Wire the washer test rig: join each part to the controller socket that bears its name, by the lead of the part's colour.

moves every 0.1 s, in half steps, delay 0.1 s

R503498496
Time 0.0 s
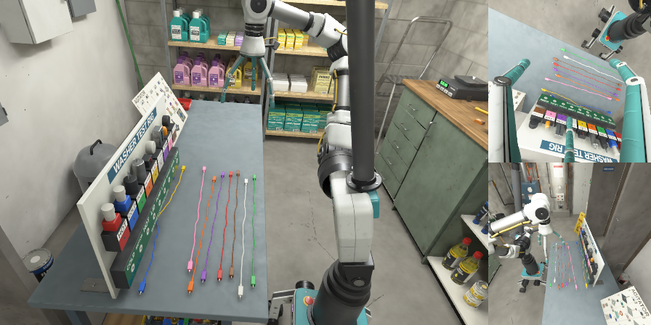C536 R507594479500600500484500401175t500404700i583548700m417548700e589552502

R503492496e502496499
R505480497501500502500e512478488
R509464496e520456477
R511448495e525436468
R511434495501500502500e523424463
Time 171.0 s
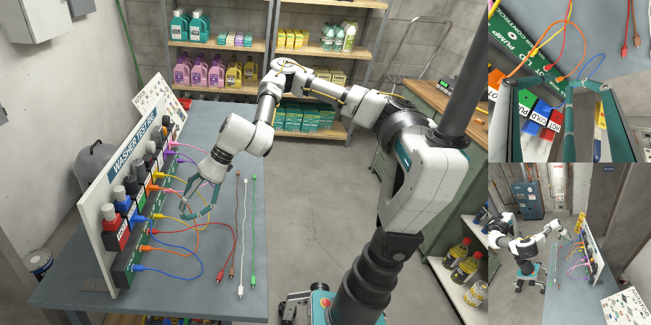C536 R467650390455586475546499411021t500460699i505502699m495502698e537576490

R624540462497446497500e522526538
R614564460497446497500e514536526
R595586458499448498500
R577602453497448499500
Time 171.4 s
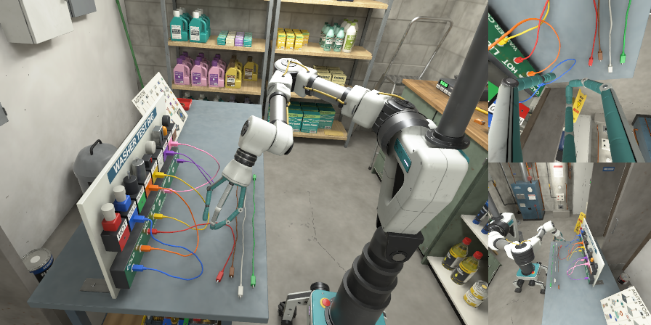C536 R487655384465586463569497428021t500460699i505502699m495502698e541579497

R554616451497448499500i498500499
R526618451497450497500
R495598456497462499500
R474574463499474498500
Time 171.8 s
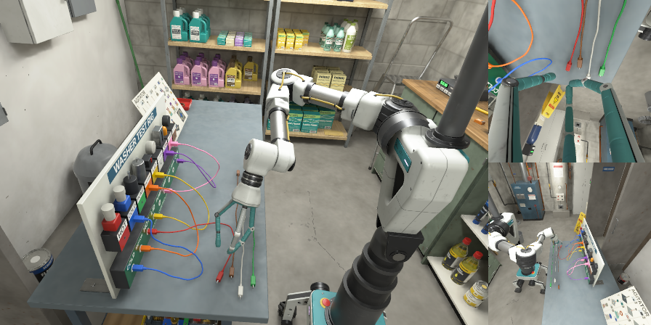C536 R498672376478586453587496451021t500460699i505502698m495502698e539588495

R473542475
R482520486500494500500
R493506494
hold
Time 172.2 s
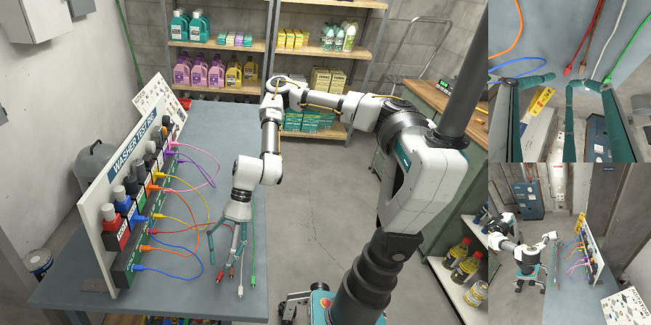C536 R495682371484586451592494461021t500460699i506502698m495502698e536592489

hold
R502518499500494500500
R500536500500488500500
R500548500500484500500e495514489
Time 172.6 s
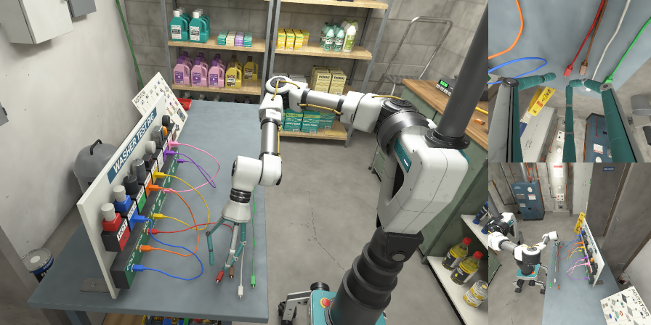C536 R494683371484585450592495462021t500460699i506502698m495502698e536593489

R497546499500482500500e492506488
R497532499
R496518500
R492506502
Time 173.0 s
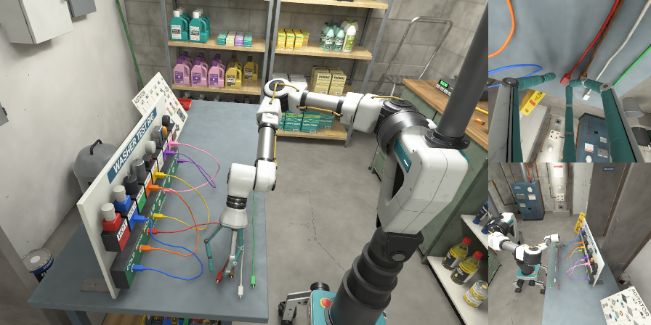C536 R494690371489585449595494470021t500460699i506502698m495502698e534594487

R492502502
hold
hold
hold
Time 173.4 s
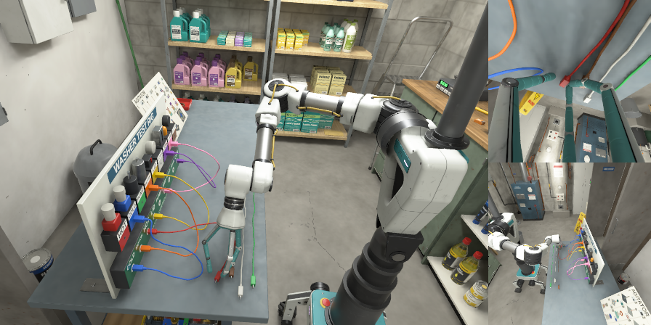C536 R493691372490585449596494471021t500460699i505502698m495502698e534594487

hold
R502502499501506502500t500502500i500501501m500501501
R504506498501510502500t500505500i498500501m502500501
R504508498500516500500i497499501m503499501
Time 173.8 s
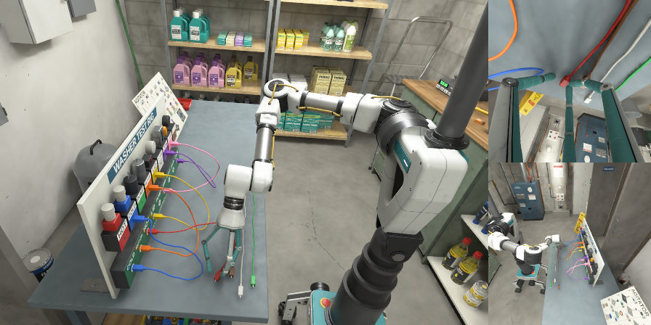C536 R493691372489585449595495470022t500460699i506503699m495502699e534594487

R505506497500516500500t500504500
R504504498500512500500t500504500i498500500
Rt500504500
R504502498500504500500t500504500
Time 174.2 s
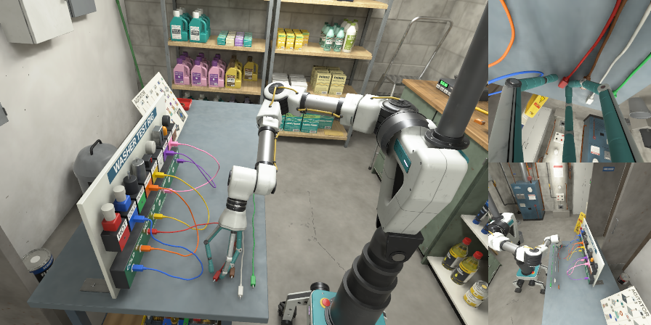C536 R493692372485586450593495463016t500466699i503501699m493502701e535597488

Rt500504500
Rt500504500
Rt500504500
Rt500504500
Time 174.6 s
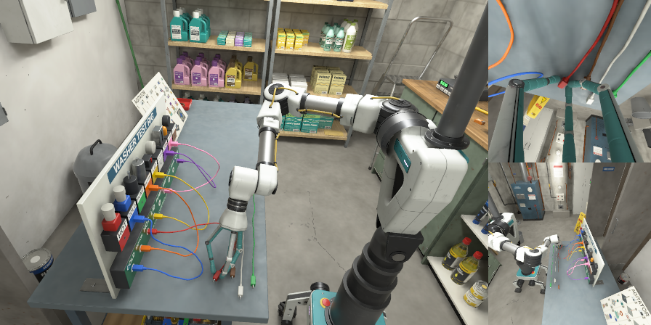C536 R493692372484586451592495462012t500472699i503500699m493502701e535598488

Rt500504500
Rt500504500
Rt500505499i493497497m511496496
Rt500515495i480490490m524489488
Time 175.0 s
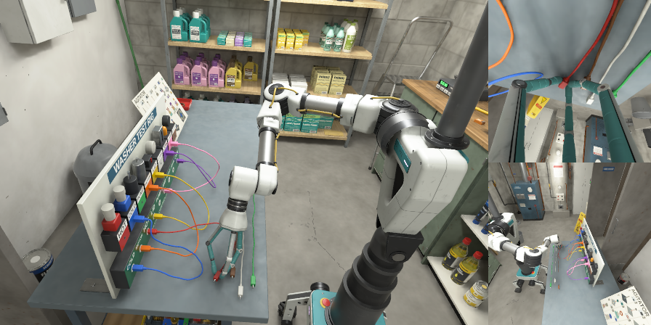C536 R493692372484586451592495462010t500476699i503500699m493502701e535598488

Rt500524491i469483482m535482480
Rt500525490i467482480m537482478
R501500497t500524491
Rm537482479
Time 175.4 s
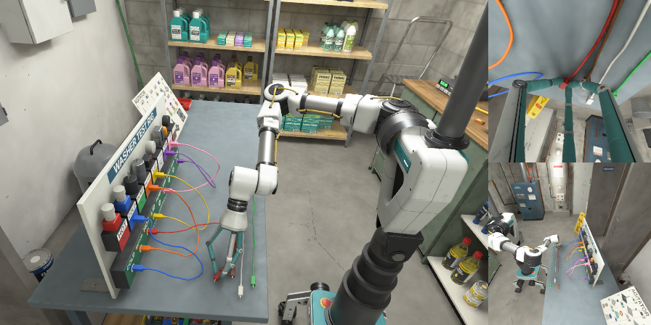C536 R493692372485586451592495462005t500479698i501500699m495500700e535598488

R499500498t500523492
R496498500
R492498502i469482481m536482479
R490498502t500515496i477487488m528487486
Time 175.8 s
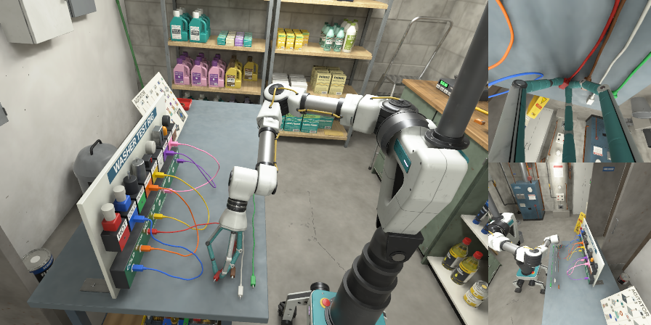C536 R492692372485586451592495462005t500480697i501501699m495501700e535598488

R489500501
hold
R497498499
hold
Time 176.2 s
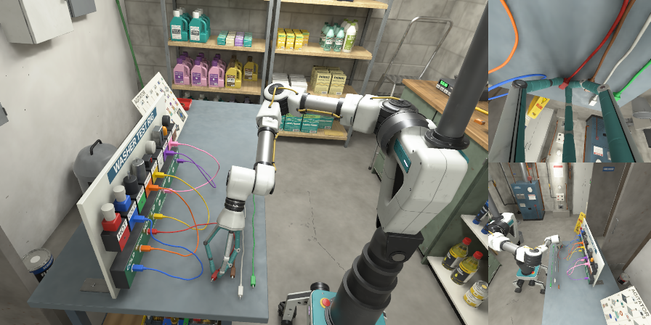C536 R491692373484585451592495462006t500479698i501501699m495501700e535597488

hold
R512486503500502500500t500519494i472484485m532484483
R524472509500506500500t500526491i465480479m539480477
R535446513501518502500t500527490i464480477m540480475
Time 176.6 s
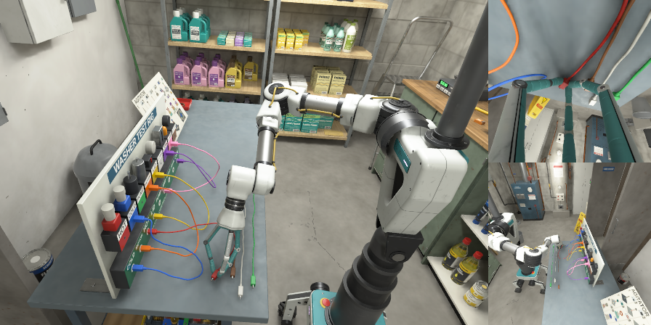C536 R491691373484585451592495461006t500479698i501500699m495500700e535597488

R539424513503532501500
R521406501503542501500
R497396488503550501500i464479477
R467398476503552501500t500528489i462478475m542478473
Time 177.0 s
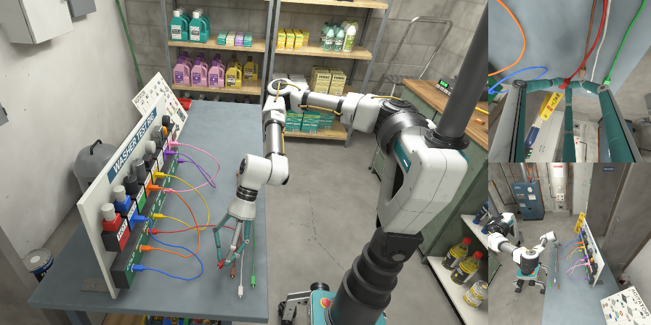C536 R495680375476586455584495446005t500480697i501501699m495500700e538596493

R447402467503552501500e469456453
R434410462503552501500t500526491i464479478m540480476e464452437
R424414460502552504500
R418420461503554503500
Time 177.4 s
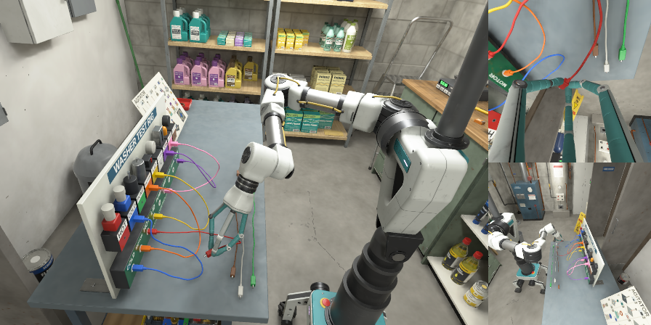C536 R486665371464586465565497424005t500480697i501501699m494500700e534589486

R413426461504554503500i464479477
R409430461504554503500
R405436462502552504500
R402442464502552504500
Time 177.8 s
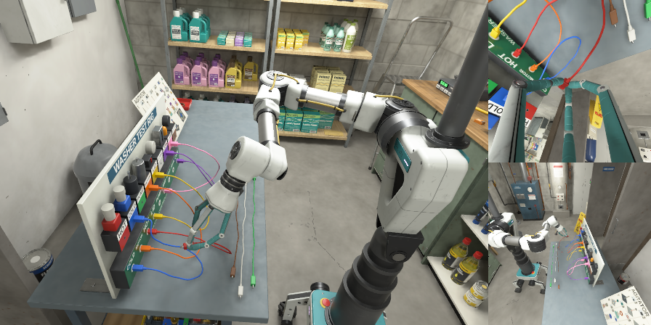C536 R471653366454586478541498409005t500480697i501501699m494500700e528583472

R397450468501552502500e477470394
R394458472501550502500e481478392
R396468476502546504500
R407480484502536504500t500528490i462478475m543478473
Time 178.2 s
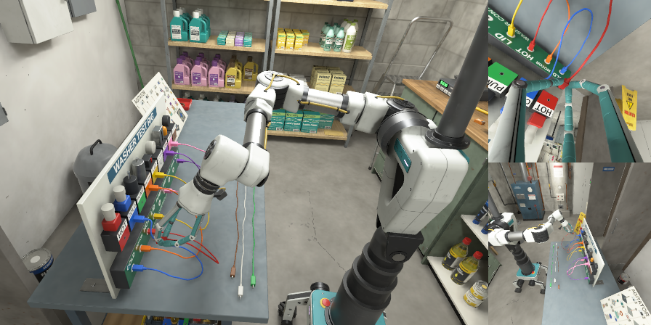C536 R454646363450586493514499401005t500480697i501501699m494500700e524578456

R423490492t500526491i465479477m540479475
R452496496501512502500
hold
R492496497
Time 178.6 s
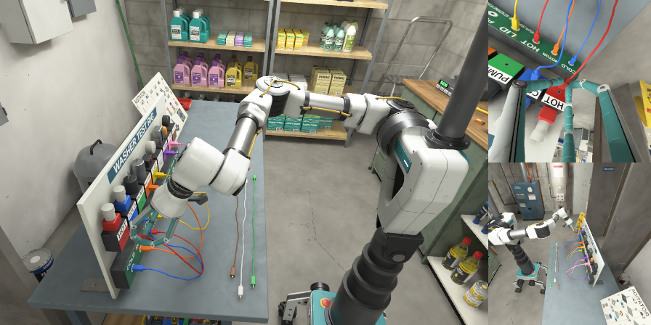C536 R443645362449586499501500400005t500480697i501501699m494500700e522578444

hold
R501498497
hold
hold
hold
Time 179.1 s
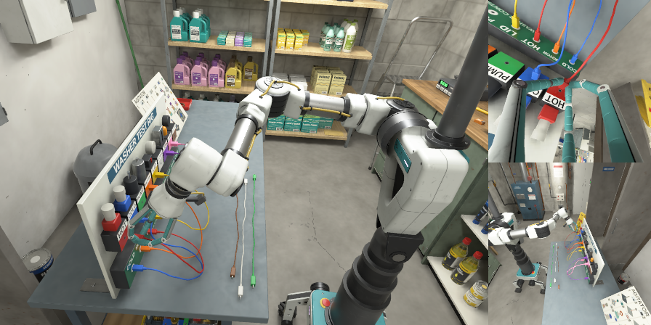C536 R441644362448586500500500400005t500480697i501501699m494500700e522578443

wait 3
R498498496500488496500
R494498496499478494500
R489496496499480494500
R488496497
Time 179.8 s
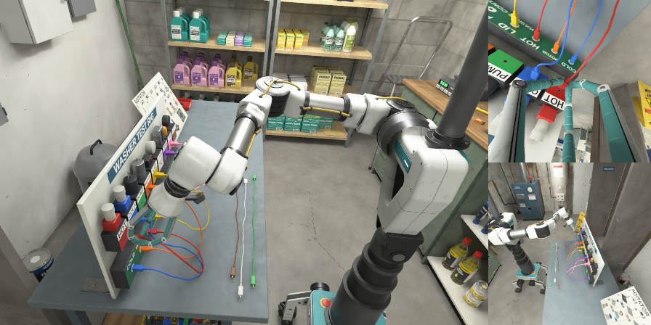C536 R441644361450586498505500400005t500480697i501501699m494500700e522578444

R486496498
R486498498
hold
hold
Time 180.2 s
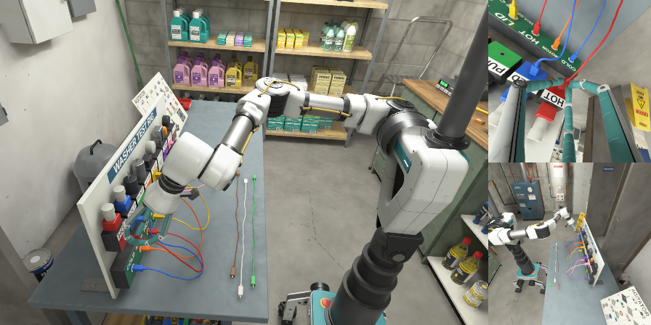C536 R439644361451587495510500401005t500480697i501501698m494500700e522579443

Rt500530489i460476473m545477471
Rt500534486i456474468m549475466
Rt500538483i452472463m553472461
hold
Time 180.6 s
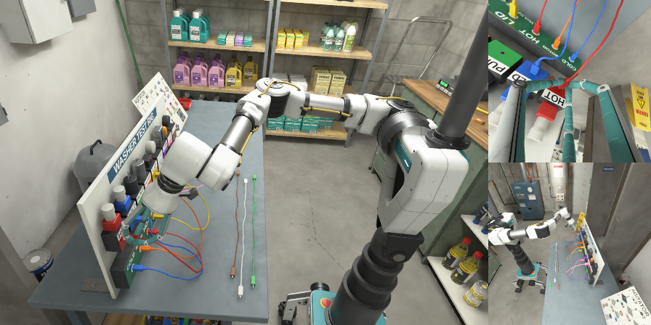C536 R439644361452587495510500401004t500481697i501501698m495500700e522579443

Rt500537484
Rt500536485i453471464
hold
R487500500
R467502500
R458502500
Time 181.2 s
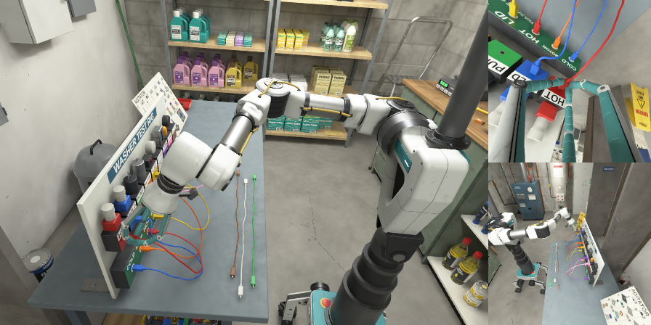C536 R438644361452587495510500401004t500482696i500502698m495501700e522579443

R463502502
R478500499t500537484
R493500499501498502500e502492504
R499500498e502490508
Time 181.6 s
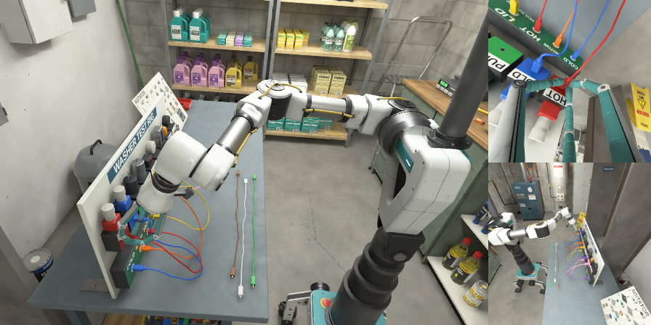C536 R436644361452588495510500400004t500481696i503501699m497501700e522580440

R501500497m551472462e500496509
Re499504507
hold
hold
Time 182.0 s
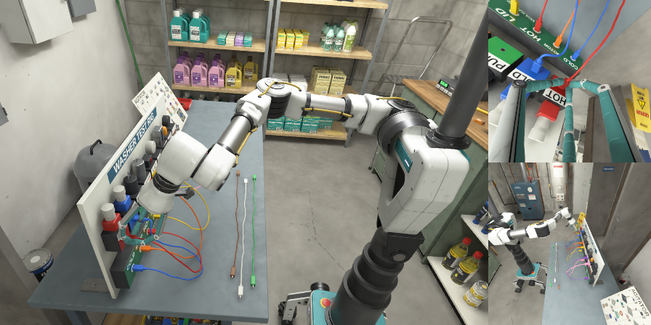C536 R437644361452588495511500401004t500481696i502501699m496501700e522579441

R496500497
hold
Rt500483500i501500499m501501498
hold
Rt500482501
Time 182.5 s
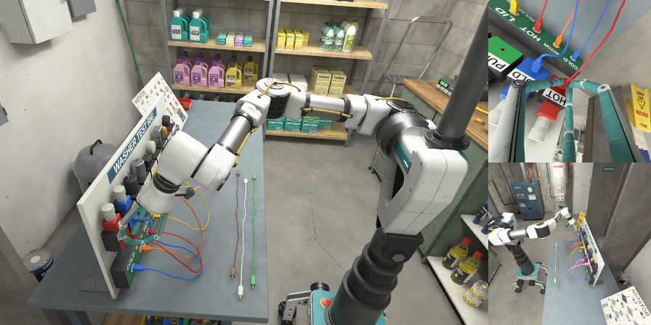C536 R437644361452588495511500401006t500479696i502501699m495500700e522579441

Rt500486502
Rt500495502
Rt500500502
hold
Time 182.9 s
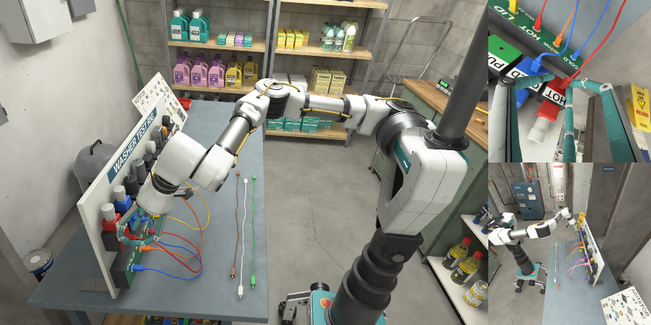C536 R436645361452587495511500401023t500458698i504502698m494502699e522579442

hold
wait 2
R512482497
R524466495
R545452497500494500500
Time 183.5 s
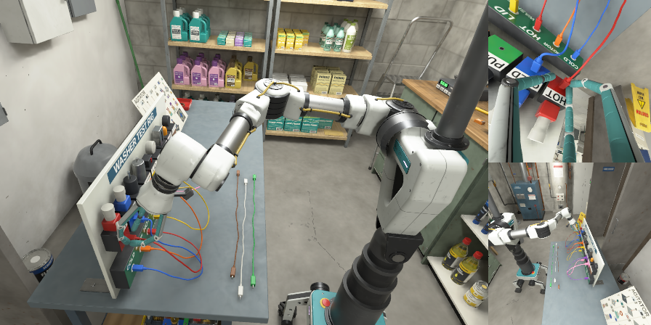C536 R436644361452587495511500401021t500460699i504503698m494502699e522579442

R565450503500484500500e508470549
R585472507497470499500e509482577
R597496510497458499500e513498593
R603524512497452499500e515512599
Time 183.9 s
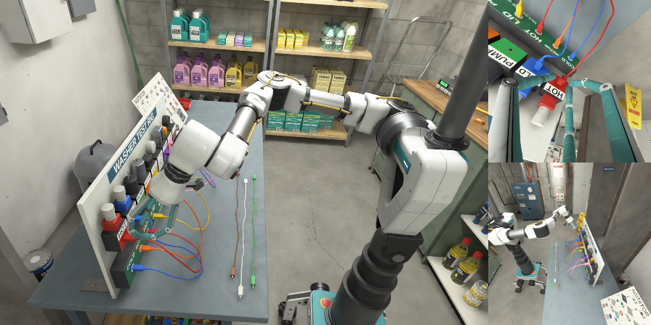C536 R444637361452587491518500402021t500460699i505502698m494502699e523575449

R602540515497448499500
R600552515497448499500
R597556519497446499500
R595560520497446499500
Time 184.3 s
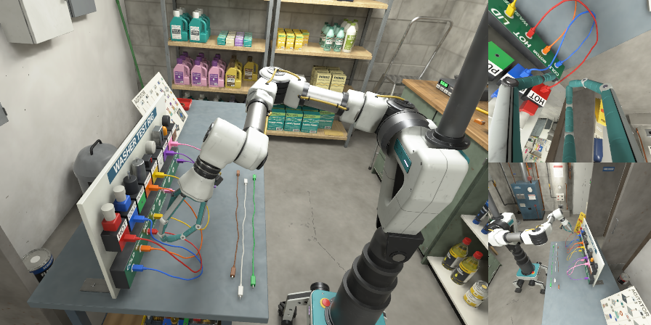C536 R460642363456587477543498410021t500460699i505502698m494502699e526577465

R592560521497446499500
R591564524498446496500
R587564526498446496500
R586566528497448499500
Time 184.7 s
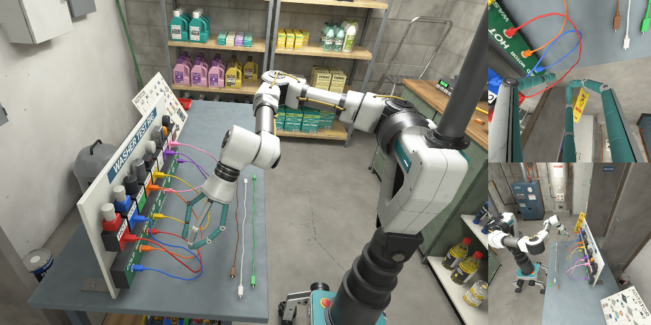C536 R476652365465587464568497427021t500460699i505502698m494502699e530584478

R584566529497448499500
R583568532497448499500e536530563
R579570532497446499500
R572574532497446499500
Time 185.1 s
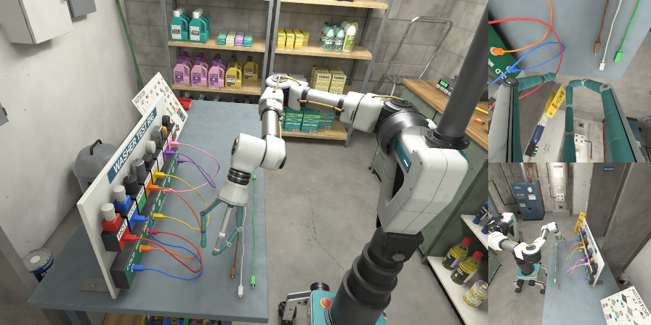C536 R490663370477586455586496449021t500460699i505502698m494502699e535590489

R567578531497448499500
R554580526497460499500
R541576521499472498500
R525552511
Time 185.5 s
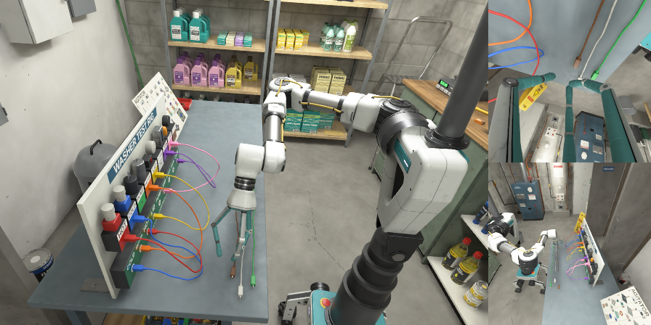C536 R501675375491586449597495475021t500460699i505502698m494502699e540595495

R513528505500492500500
hold
hold
hold
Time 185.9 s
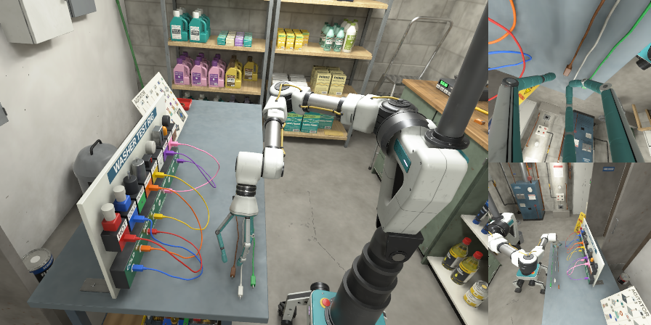C536 R504682376495585448598495482021t500460699i505502698m494502699e541599497

hold
R501512497t500505500i498499501m503499501
R500526500500498500500
R500540500500496500500t500505500i497499501m504499500
R498544501t500505500
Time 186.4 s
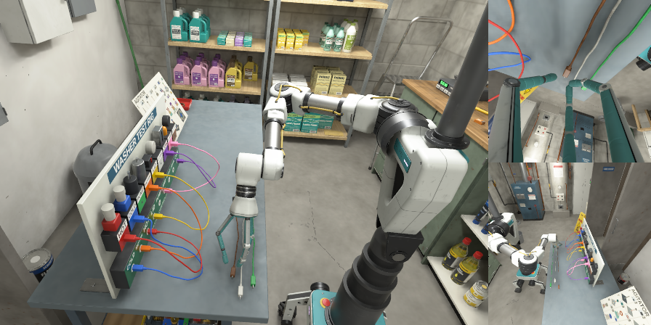C536 R504684376495585448598495482019t500464699i505502700m495502700e541600496

R502540499
R502534499t500504500
R502522499t500504500
Rt500504500e498500496
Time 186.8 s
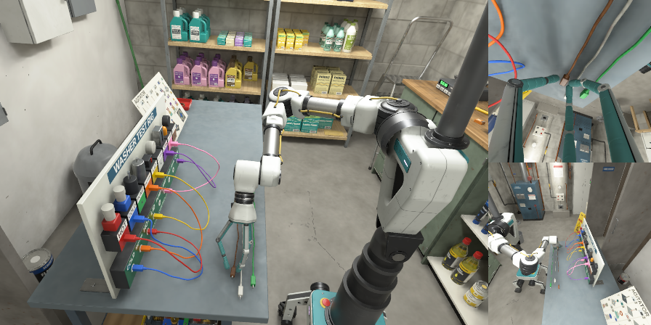C536 R504691377496585448599495484015t500469699i505502701m495502700e541604496

R501504497t500504500
Rt500504500i494498499m507497499
Rt500504500
Rt500504500
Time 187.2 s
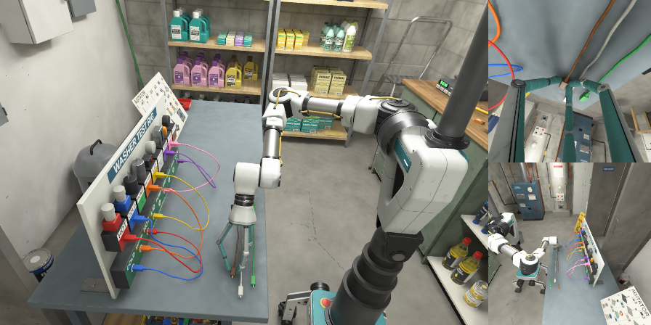C536 R504692377496585448599495484010t500475699i504501700m495501701e541604495

Rt500505499i491496496m511496495
Rt500515495i478488489m524488488
Rt500525491i466482480m536481479
Rt500520494i471485485m530485484
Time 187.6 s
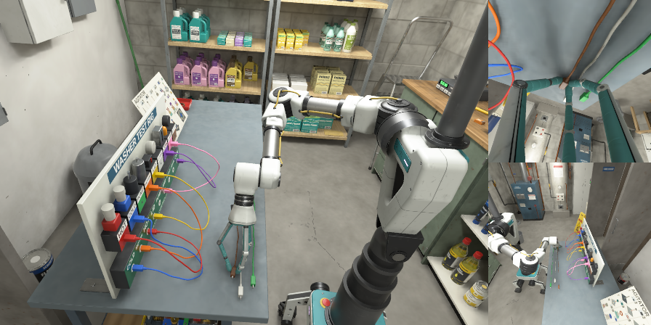C536 R504692377496585448598495484008t500477699i504500700m495501701e541604495

Rt500518495i473486486m529485485
Rt500519494i471484484m531484483
R502482499500502500500t500527490i461479476m540479475
R503460501502506499500t500528489i460478475m541478474
